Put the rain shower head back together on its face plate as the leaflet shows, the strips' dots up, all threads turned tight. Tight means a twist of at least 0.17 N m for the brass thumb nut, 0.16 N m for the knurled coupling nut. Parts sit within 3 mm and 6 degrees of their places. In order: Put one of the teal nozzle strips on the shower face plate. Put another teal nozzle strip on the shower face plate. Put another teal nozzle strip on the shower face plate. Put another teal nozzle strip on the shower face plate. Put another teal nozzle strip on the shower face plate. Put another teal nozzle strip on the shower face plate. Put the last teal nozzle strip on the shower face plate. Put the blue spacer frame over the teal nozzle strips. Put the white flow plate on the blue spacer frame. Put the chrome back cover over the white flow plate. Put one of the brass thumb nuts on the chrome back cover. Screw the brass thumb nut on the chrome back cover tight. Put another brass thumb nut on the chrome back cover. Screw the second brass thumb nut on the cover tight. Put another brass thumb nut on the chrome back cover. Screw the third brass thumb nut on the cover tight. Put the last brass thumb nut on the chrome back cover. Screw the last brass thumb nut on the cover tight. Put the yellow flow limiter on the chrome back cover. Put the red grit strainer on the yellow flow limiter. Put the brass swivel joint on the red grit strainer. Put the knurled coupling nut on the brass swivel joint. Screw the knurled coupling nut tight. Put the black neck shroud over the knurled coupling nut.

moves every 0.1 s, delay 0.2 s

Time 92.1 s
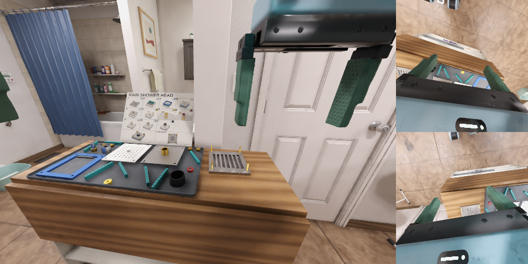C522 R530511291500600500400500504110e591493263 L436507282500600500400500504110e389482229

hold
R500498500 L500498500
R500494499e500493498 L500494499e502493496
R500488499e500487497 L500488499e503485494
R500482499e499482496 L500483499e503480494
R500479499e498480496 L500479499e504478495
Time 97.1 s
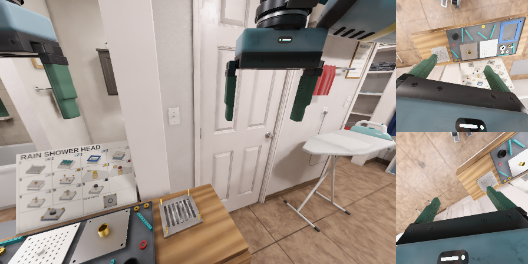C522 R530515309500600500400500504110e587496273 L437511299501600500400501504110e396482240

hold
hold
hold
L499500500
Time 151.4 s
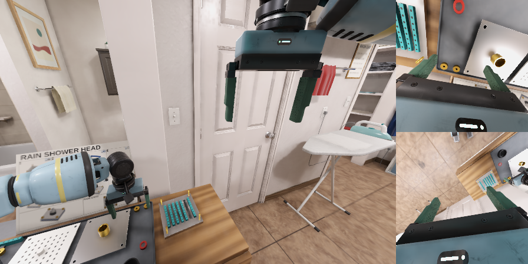C522 R530515309500600500400500504110e588497272 L433617342501600500407501463109e383552283

L437500487e474500468
L437500487499501501500e478500469
L436500487e481500470
L436500487e484500473
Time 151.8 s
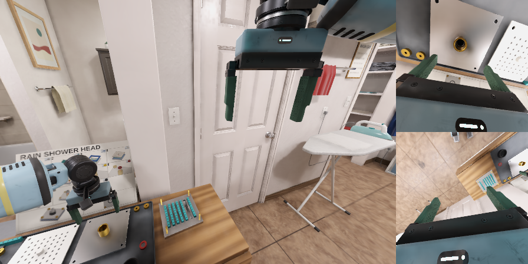C522 R530515309500600500400500504110e588496272 L409616337501600500407501464109e369552268

L436500487
L437499488
L437499487
L437499487500501501500
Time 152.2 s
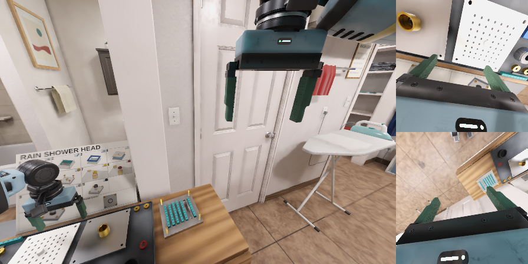C522 R530515309500600500400500504110e588496272 L378616331500600499407500464109e362552256

L438499487
L443500488
L451500490
L464502493
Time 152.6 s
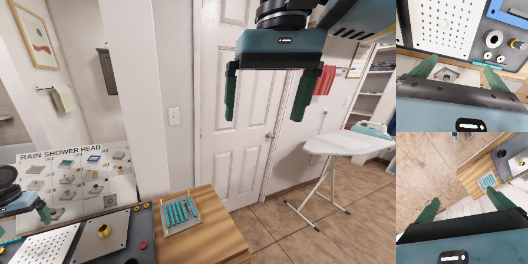C522 R530515309500600500400500504110e588496272 L353616326500600500406500465109e359553249

L477503496e502497503
L488504498e501498503
L494503500
L498503500
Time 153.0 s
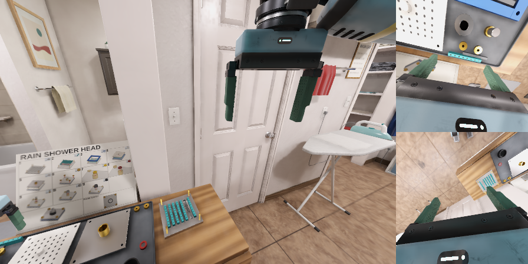C522 R530515309500600500400500504110e588496272 L334617322500600500406500465109e360553250

hold
hold
hold
L500509500
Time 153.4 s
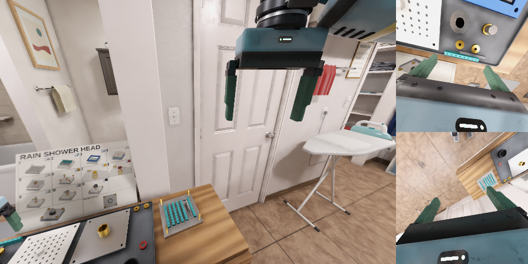C522 R530515309500600500400500504110e588496272 L332618322500600500406500465109e360553251

L500518499
L500521499
L500519500
L500516501
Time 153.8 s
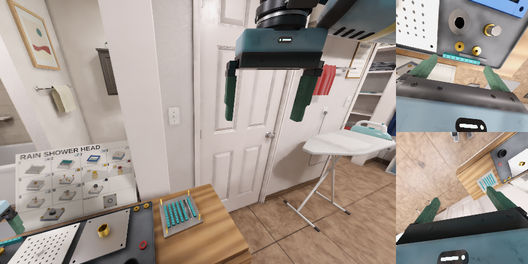C522 R530515309500600500400500504110e587496272 L332623322500600500406500465109e360554251

L500511500500501500500
L500506500
hold
L500500500
